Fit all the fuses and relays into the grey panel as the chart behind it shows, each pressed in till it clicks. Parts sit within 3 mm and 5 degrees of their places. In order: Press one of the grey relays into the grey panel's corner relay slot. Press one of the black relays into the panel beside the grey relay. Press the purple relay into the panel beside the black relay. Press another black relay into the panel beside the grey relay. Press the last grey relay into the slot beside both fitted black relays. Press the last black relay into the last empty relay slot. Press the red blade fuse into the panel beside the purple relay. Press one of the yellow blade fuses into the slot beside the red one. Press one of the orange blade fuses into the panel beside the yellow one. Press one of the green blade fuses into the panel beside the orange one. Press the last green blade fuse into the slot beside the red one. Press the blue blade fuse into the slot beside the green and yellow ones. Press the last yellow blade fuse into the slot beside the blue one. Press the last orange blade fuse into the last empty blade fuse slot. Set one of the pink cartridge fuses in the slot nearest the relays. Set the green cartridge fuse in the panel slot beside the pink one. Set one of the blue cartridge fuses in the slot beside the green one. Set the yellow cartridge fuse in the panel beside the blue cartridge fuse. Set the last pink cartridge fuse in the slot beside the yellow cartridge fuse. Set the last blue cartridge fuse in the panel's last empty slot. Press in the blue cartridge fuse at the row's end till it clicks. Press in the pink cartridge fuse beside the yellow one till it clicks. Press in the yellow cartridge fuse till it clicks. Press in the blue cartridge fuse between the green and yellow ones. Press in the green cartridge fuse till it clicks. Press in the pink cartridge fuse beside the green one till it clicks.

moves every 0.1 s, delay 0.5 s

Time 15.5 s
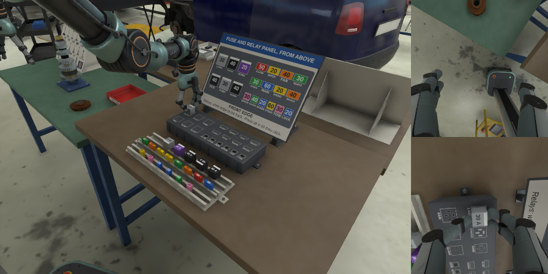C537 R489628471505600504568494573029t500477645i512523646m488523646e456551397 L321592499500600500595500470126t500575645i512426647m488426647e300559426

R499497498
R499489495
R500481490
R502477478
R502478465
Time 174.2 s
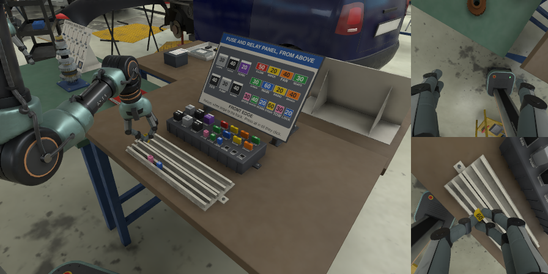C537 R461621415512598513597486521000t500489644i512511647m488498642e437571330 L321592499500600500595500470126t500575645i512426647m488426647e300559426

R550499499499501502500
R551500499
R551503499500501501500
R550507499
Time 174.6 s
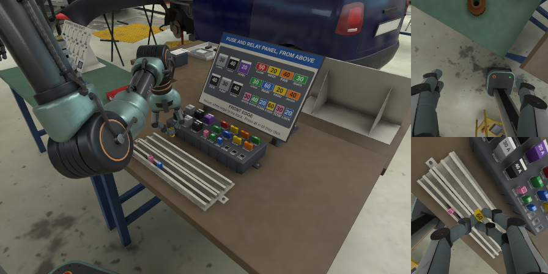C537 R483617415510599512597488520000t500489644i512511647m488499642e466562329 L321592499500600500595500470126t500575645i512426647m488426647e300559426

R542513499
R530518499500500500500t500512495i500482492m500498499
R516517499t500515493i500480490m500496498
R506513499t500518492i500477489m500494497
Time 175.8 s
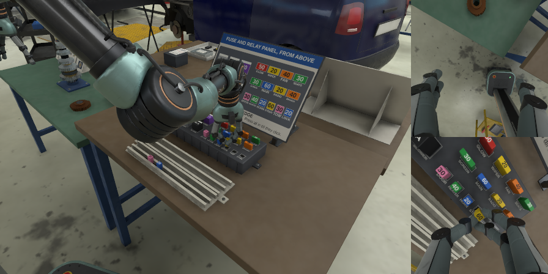C537 R521627414507599510598491518000t500489644i512511647m488497642e483553338 L321592499500600500595500470126t500575645i512426647m488426647e300559426

R499504499
R499504498
R499505498
R499506498t500511495i500483492m500499499
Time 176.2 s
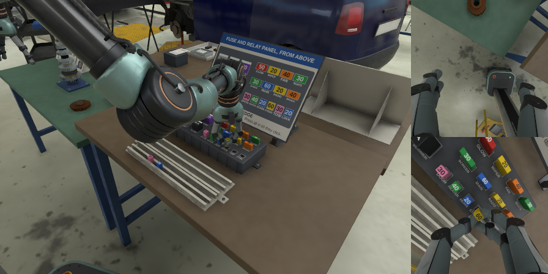C537 R521627414506599509598492519000t500488645i512510647m488498643e482554339 L321592499500600500595500470126t500575645i512426647m488426647e300559426

R499507498t500514493i500480490m500497498
R499506498500500501500t500516492i500478489m500495497
R499503498t500518491i500476487m500493496
Rt500520489i500474486m500492495
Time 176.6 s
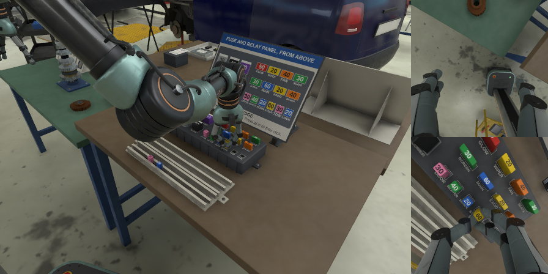C537 R521629414506599509598492520000t500488645i512510647m488498643e481554340 L321592499500600500595500470126t500575645i512426647m488426647e300559426

Rt500523487i500472484m500491494
Rt500522488
Rt500522488i500471484
Rt500517492i500478489m500494497
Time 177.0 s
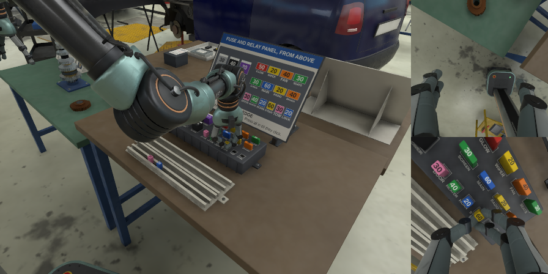C537 R521630414506599509598492520000t500489644i512510647m488497642e481555340 L321592499500600500595500470126t500575645i512426647m488426647e300559426

Rt500506498i500492497m500498499
R499503498t500499500i500501500m500501500
Rt500498500i500502500m500502500
Rt500497500i500502500m500503500
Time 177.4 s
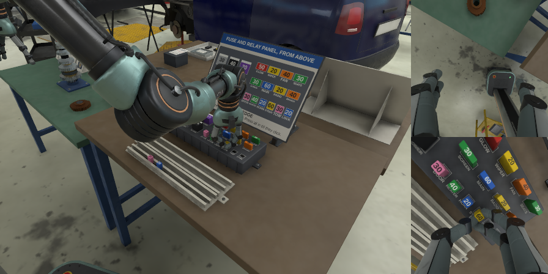C537 R521630414506599509598493520000t500490644i512510647m488495641e481555340 L321592499500600500595500470126t500575645i512426647m488426647e300559426

Rt500496500i500503500m500504500
R500499499t500493500i500506499m500515503
Rt500491501m500517504
Rt500491502i500503500m500515505
Rt500492502i500501500m500509503
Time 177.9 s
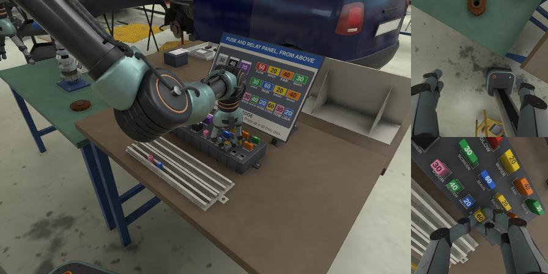C537 R521631414505599509598493520001t500488644i512514647m488497641e481555340 L321592499500600500595500470126t500575645i512426647m488426647e300559426

Rt500493502m500505502
hold
R499498499
R498490499m500501500
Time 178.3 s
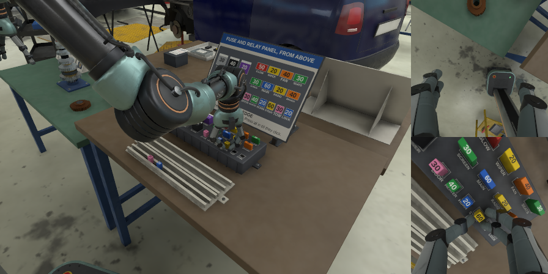C537 R521631414505599509598493520018t500481644i512519647m488513645e481555340 L321592499500600500595500470126t500575645i512426647m488426647e300559426

R496481499
R482476497t500504500m500501500
R464477494500499499500t500506499
R451485493501499498500
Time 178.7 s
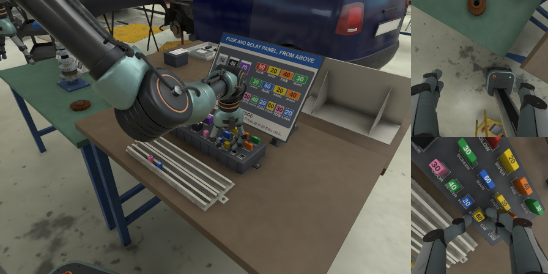C537 R521631414505599509598493520025t500477646i512519647m488517647e481555340 L321592499500600500595500470126t500575645i512426647m488426647e300559426

R446493493
R443498492501499499500t500501500
R444500493501499498500
R444501493502499498500
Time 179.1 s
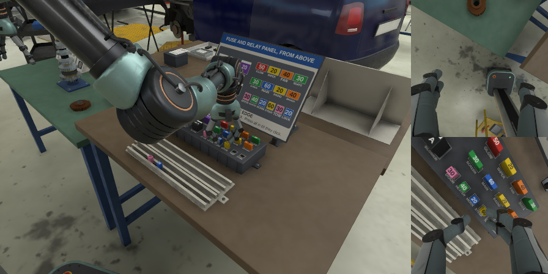C537 R514623413506599509598492521024t500478646i512519647m488518647e482553334 L321592499500600500595500470126t500575645i512426647m488426647e300559426

R444502493502499498500
R444506493
R448511493501499499500
R457519494
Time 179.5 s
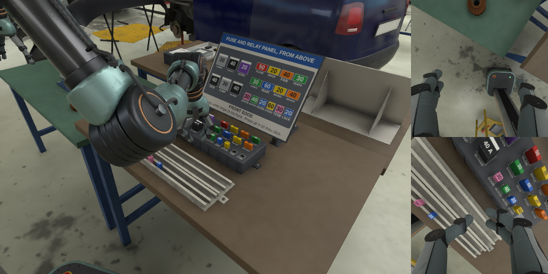C537 R491621411509599511597489522021t500480645i512519647m488518647e472558326 L321592499500600500595500470126t500575645i512426647m488426647e300559426

R469523496500500499500
R484520498
R494514498
hold
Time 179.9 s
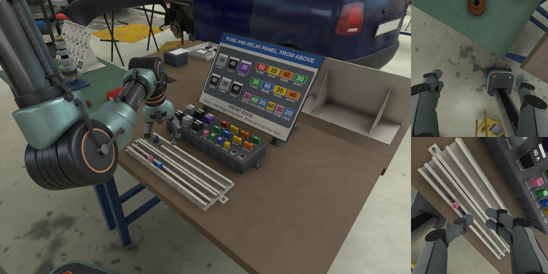C537 R468624408511599513596486522021t500480645i512519647m488518647e446568323 L321592499500600500595500470126t500575645i512426647m488426647e300559426

hold
R500499499
hold
R500500499
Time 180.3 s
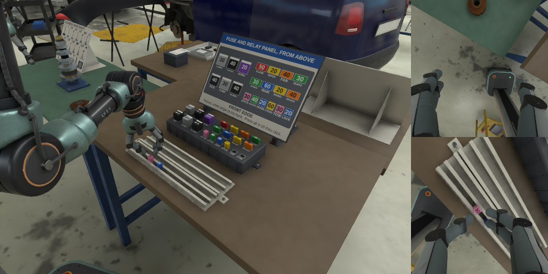C537 R459632408512598513596485522021t500480645i512519647m488518647e431570323 L321592499500600500595500470126t500575645i512426647m488426647e300559426

R501504499
R501509499
R501512500
R500513500
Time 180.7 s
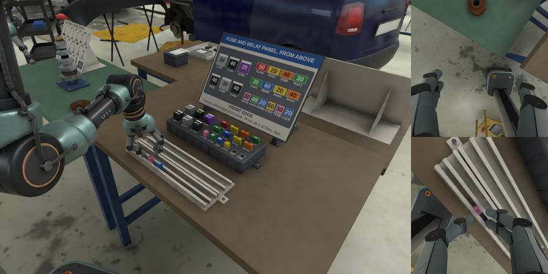C537 R459633407512598513596485522021t500480645i512519647m488518647e431569323 L321592499500600500595500470126t500575645i512426647m488426647e300559426

R500510499
R500506499
R500503499
hold
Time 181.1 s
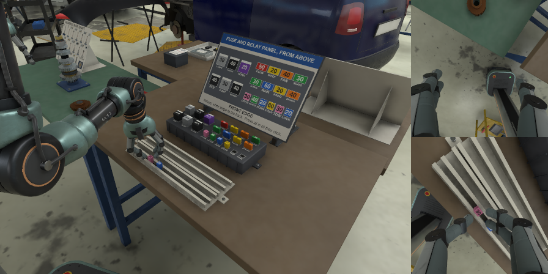C537 R460636407512598513596485522021t500480645i512519647m488518647e431570324 L321592499500600500595500470126t500575645i512426647m488426647e300559426

hold
hold
Rt500505500i500495500m500495500
hold
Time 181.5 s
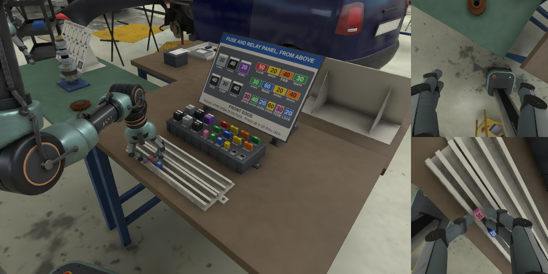C537 R460640408512598513596485522021t500480645i512519647m488518647e431570324 L321592499500600500595500470126t500575645i512426647m488426647e300559426

Rt500505500i500495500m500495500
Ri500495500m500495500
Rt500500499i500495500m500495500
Ri500495500m500495500
Ri500494500m500495500
Ri500499500m500495500
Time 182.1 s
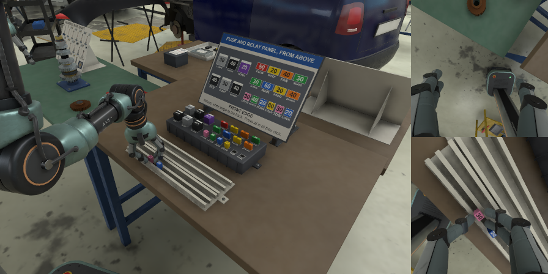C537 R460640408512598513596485522014t500484646i512515647m488515647e430570324 L321592499500600500595500470126t500575645i512426647m488426647e300559426

Rt500505498i500496498m500496498
Rt500516493i500488494m500489494
Rt500526487i500480489m500482489
Rt500528485i500479489m500480489
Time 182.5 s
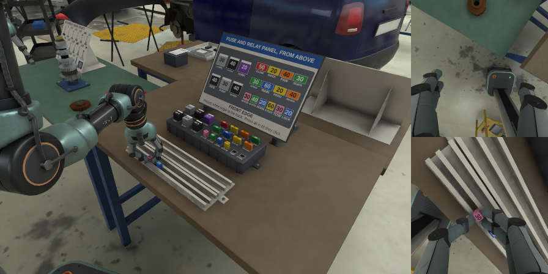C537 R460640408512598513596485522009t500484645i512511647m488509647e430570324 L321592499500600500595500470126t500575645i512426647m488426647e300559426

R501494499i500478488
R501484499i500476488m500494498
R505472499t500522488i500475487m500494497
R512461499i500474486
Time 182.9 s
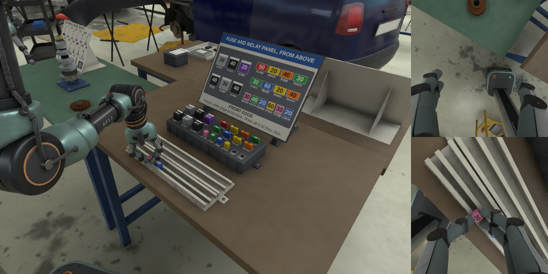C537 R459640407512598513596485523005t500484645i512508646m488504645e430570324 L321592499500600500595500470126t500575645i512426647m488426647e300559426

R524458500t500521489i500473486
R538466500500500501500
R549476501499501502500
R554485501
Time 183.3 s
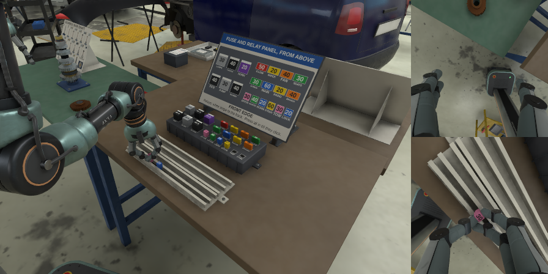C537 R459635407512598513596485522000t500489643i512510647m488493640e432569323 L321592499500600500595500470126t500575645i512426647m488426647e300559426

R556491501499502502500
R555495501i500472485
R555497501500502501500
R555499501500502501500
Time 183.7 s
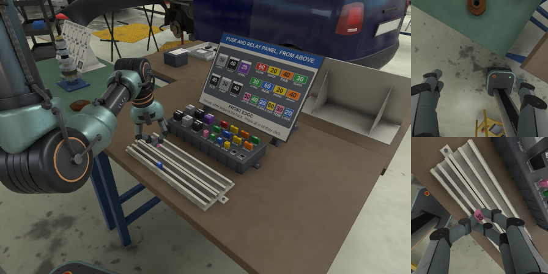C537 R471620408512598513596486522000t500490643i512510647m488493640e457564321 L321592499500600500595500470126t500575645i512426647m488426647e300559426

R555502500499501502500
R555505501500501501500
R547511501500501501500
R538518500
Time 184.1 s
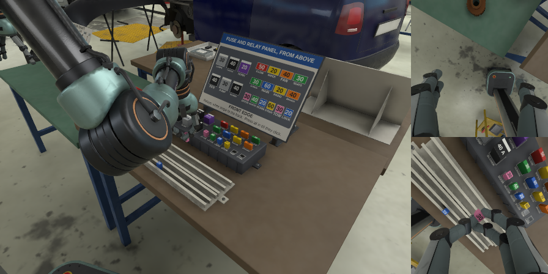C537 R495617408509599511597488520000t500490643i512510647m488493640e481550323 L321592499500600500595500470126t500575645i512426647m488426647e300559426

R523520500
R509515499
R501508499t500520490i500471484
hold
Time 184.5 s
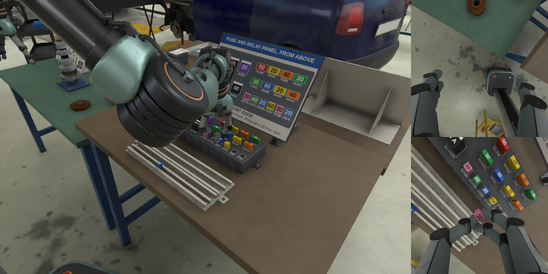C537 R518619409507599510598491518000t500490643i512510647m488493640e488546330 L321592499500600500595500470126t500575645i512426647m488426647e300559426

hold
hold
hold
R499502500500499499500
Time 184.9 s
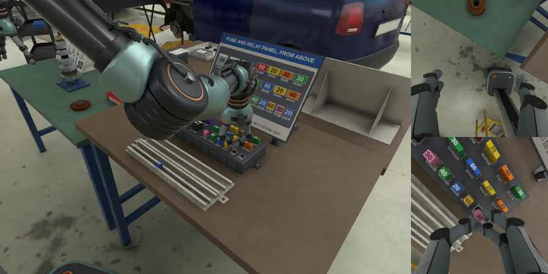C537 R527626409506599510598492518000t500489643i512510647m488493640e486549335 L321592499500600500595500470126t500575645i512426647m488426647e300559426

R499503500
R499504500500499499500
R499504500
R499504499
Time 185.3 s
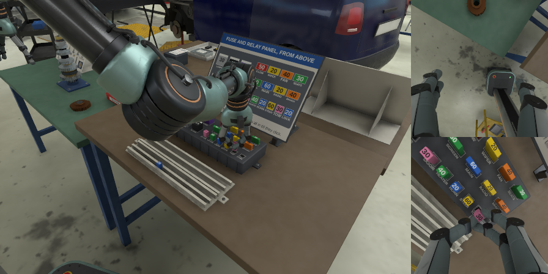C537 R527627409507599510598491518000t500489644i512510647m488493640e486549335 L321592499500600500595500470126t500575645i512426647m488426647e300559426

R499504499
R499506498i500471483m500493497
R499507498
hold
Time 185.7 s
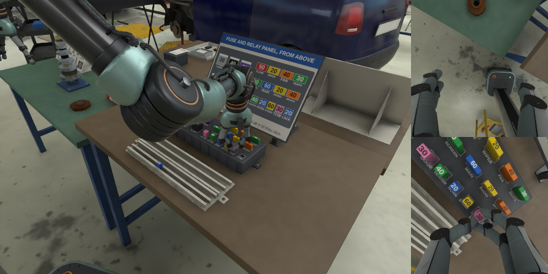C537 R527629409508599510598490520000t500489644i512510647m488493640e485551335 L321592499500600500595500470126t500575645i512426647m488426647e300559426

hold
hold
Rt500511496i500484493m500497498
Rt500500501i500499500m500499500
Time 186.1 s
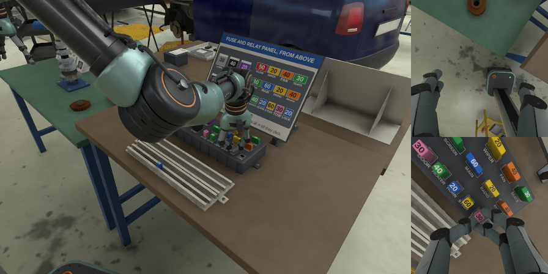C537 R527630409508599510598490520000t500489643i512510647m488493640e484551336 L321592499500600500595500470126t500575645i512426647m488426647e300559426

Rt500499500i500501500m500502500
Rt500498499i500502499m500503500
Rt500497499i500503499m500504500
Rt500493500i500507499m500514503
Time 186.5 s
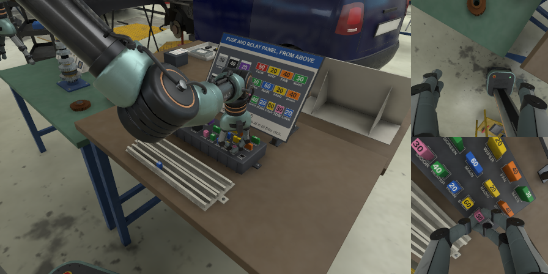C537 R527631409508599510598490520000t500489644i512510647m488493640e484552336 L321592499500600500595500470126t500575645i512426647m488426647e300559426

Rt500494502i500508500m500519506
Rt500494502i500505500m500518505
Rt500494502i500501500m500512503
Rt500493502m500507502
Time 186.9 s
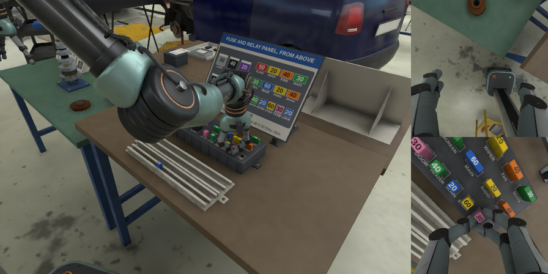C537 R527631409508599510598490520000t500486643i512513647m488495639e484552336 L321592499500600500595500470126t500575645i512426647m488426647e300559426

Rm500504501
Rt500493503m500503501
R499495499t500493503
R498486499
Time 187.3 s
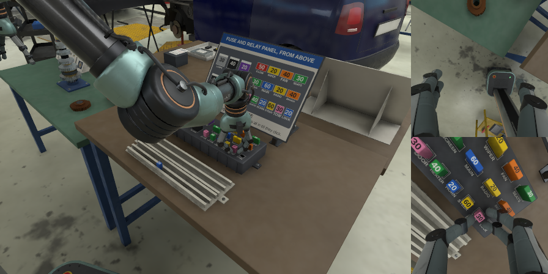C537 R527631409508599510598490520017t500483644i512519647m488514645e484552336 L321592499500600500595500470126t500575645i512426647m488426647e300559426

R489477498t500497501
R473473494t500504499
R458476491500499499500
R449484490501499499500t500504499
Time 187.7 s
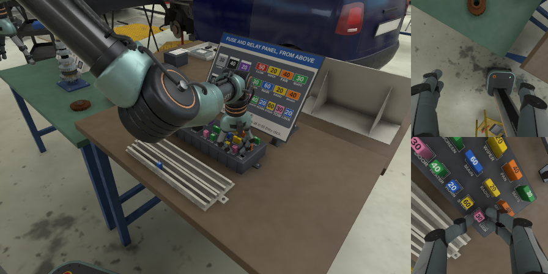C537 R527631409508599510598490520023t500478646i512519646m488518646e484551336 L321592499500600500595500470126t500575645i512426647m488426647e300559426

R445492490501499499500t500502499
R445497490501499499500
R445500491
R445503491501499499500
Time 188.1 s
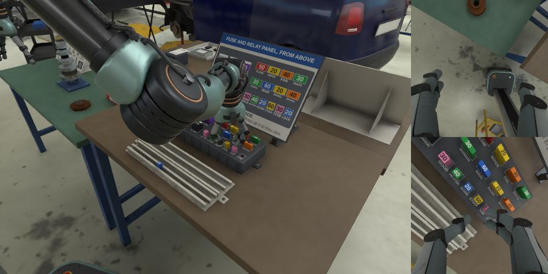C537 R517621407509599510597489520023t500478646i512519646m488518646e487546327 L321592499500600500595500470126t500575645i512426647m488426647e300559426

R447507491
R447512490500499499500
R455518491500499499500
R465525494
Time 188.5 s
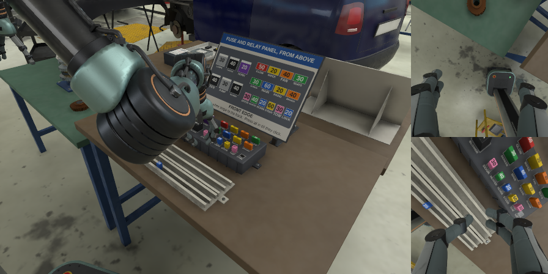C537 R494619404511599512597487521021t500480645i512519646m488518646e479549318 L321592499500600500595500470126t500575645i512426647m488426647e300559426

R480524497
R491518498
R499510499
R501504498
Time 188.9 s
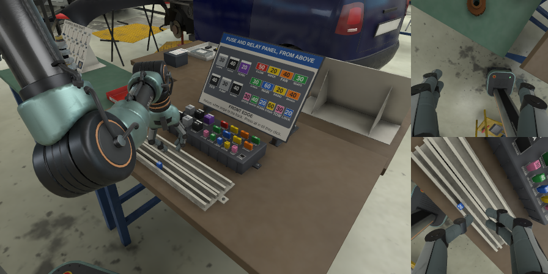C537 R473625400512598513596485522021t500480645i512519646m488518646e455562314 L321592499500600500595500470126t500575645i512426647m488426647e300559426

hold
hold
hold
R500504499
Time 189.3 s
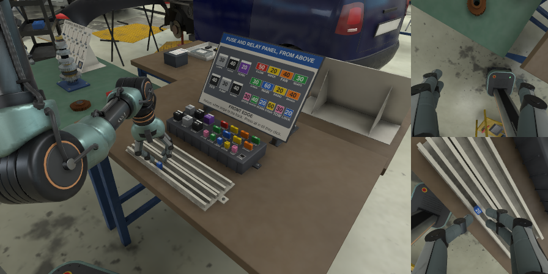C537 R467632400512598512596485522021t500480645i512519646m488518646e445565315 L321592499500600500595500470126t500575645i512426647m488426647e300559426

R501509499
R501513500
R500513500
R500510499
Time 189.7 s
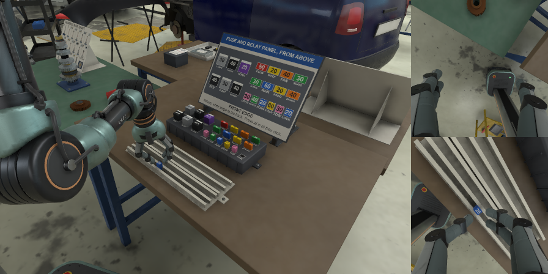C537 R467633400512598513596485522021t500480645i512519646m488518646e444565315 L321592499500600500595500470126t500575645i512426647m488426647e300559426

R500506499
R500502499
hold
hold
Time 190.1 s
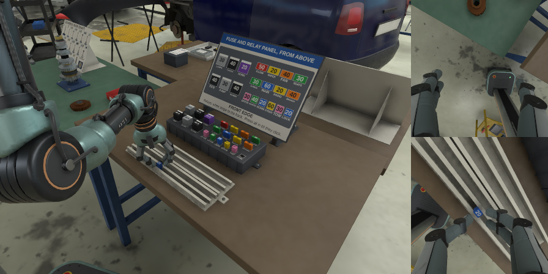C537 R468638400512598513596485522021t500480645i512519646m488518646e443566316 L321592499500600500595500470126t500575645i512426647m488426647e300559426

Rt500505500i500495500m500495500
hold
Rt500505500i500495500m500495500
Rt500505500i500495500m500495500
Rt500499500i500495500m500495500
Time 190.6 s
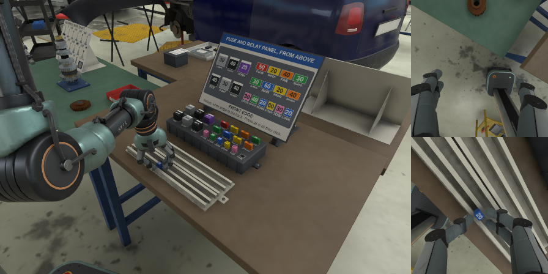C537 R468640400512598513596485522021t500480645i512519646m488518646e442566316 L321592499500600500595500470126t500575645i512426647m488426647e300559426

Rt500499500i500495500m500495500
Ri500499500m500495500
Ri500501500m500495500
Rt500506498i500496498m500497498
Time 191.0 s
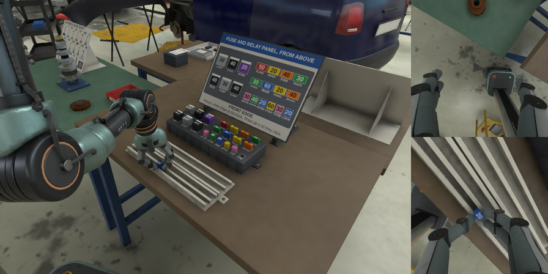C537 R468639400512598513596485522011t500485646i512513647m488513647e442566316 L321592499500600500595500470126t500575645i512426647m488426647e300559426

Rt500517493i500487495m500490495
Rt500526486i500479490m500483490
Rt500526486m500485492
R501494500t500527485i500477489m500489494
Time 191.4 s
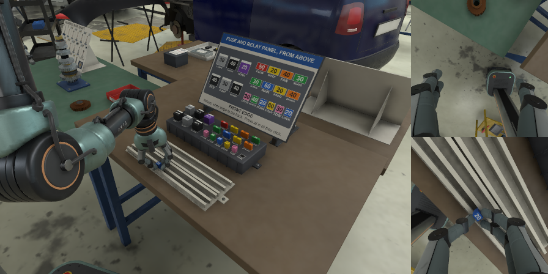C537 R468639400512598513596485522009t500484646i512511647m488507647e442566316 L321592499500600500595500470126t500575645i512426647m488426647e300559426

R502486500t500526485m500494497
R505474499t500523487i500474487m500493497
R511462499i500472486
R523459501i500472485m500493496
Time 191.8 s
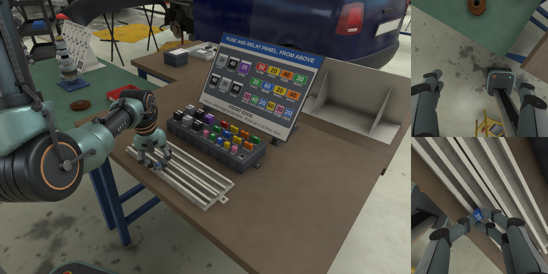C537 R467640399512599512596486523000t500487645i512510646m488494640e442566316 L321592499500600500595500470126t500575645i512426647m488426647e300559426

R536467502500500501500
R547477503500501502500
R552486503499502502500
R553492503
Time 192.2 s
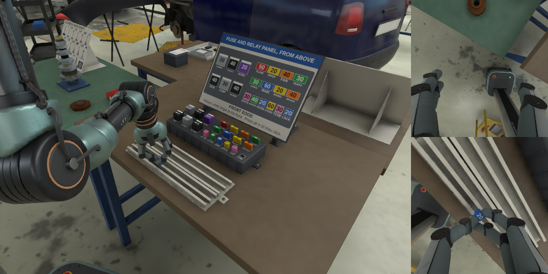C537 R470629400512598513596485522000t500490643i512511647m488494640e449563314 L321592499500600500595500470126t500575645i512426647m488426647e300559426

R552495503500501501500
R552497503500502502500
R553498503t500521489i500471484m500493496
R553501503499501501500
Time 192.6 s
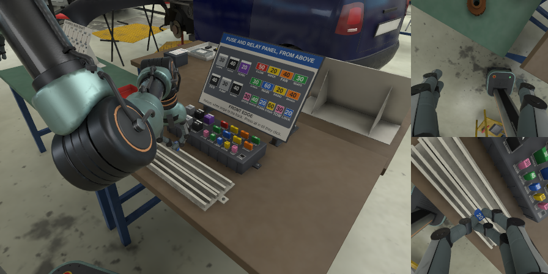C537 R488619401511599512597487521000t500490643i512511647m488494640e477550315 L321592499500600500595500470126t500575645i512426647m488426647e300559426

R553505503499501501500
R545510502
R535516501500501500500
R520517501
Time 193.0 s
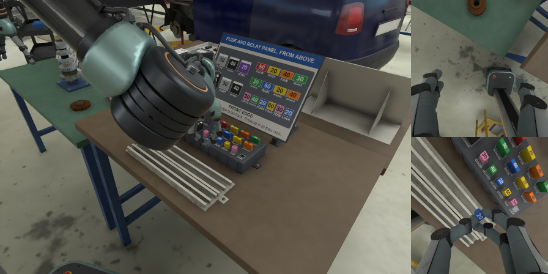C537 R510618402508599511598490519000t500490643i512511647m488494640e490539320 L321592499500600500595500470126t500575645i512426647m488426647e300559426

R507513500
R501507499
hold
R499500499
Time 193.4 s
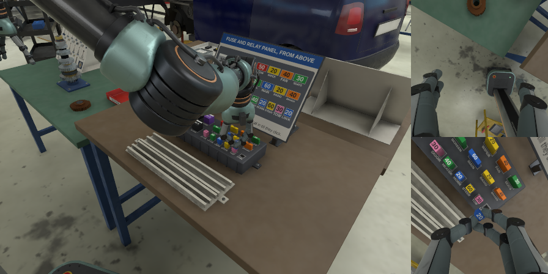C537 R531623403506599510598492518000t500490644i512511647m488494640e491543329 L321592499500600500595500470126t500575645i512426647m488426647e300559426

hold
R499499499i500470483
R499499499
R498501499501501499500
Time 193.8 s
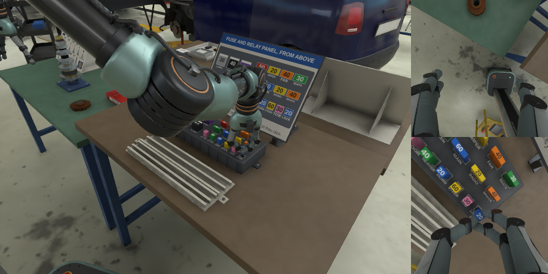C537 R533627403507599510598491518000t500490644i512511647m488494640e489546332 L321592499500600500595500470126t500575645i512426647m488426647e300559426

R498503499501501498500
R499504499
R499504499
R499505499
R499505499
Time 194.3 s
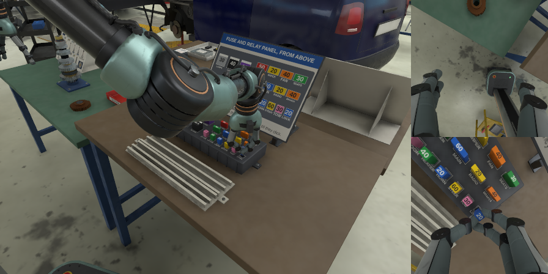C537 R533627403507599510598491518000t500490644i512511647m488494640e489546332 L321592499500600500595500470126t500575645i512426647m488426647e300559426

R499506498t500520490i500470482
R499506497
hold
R499503498
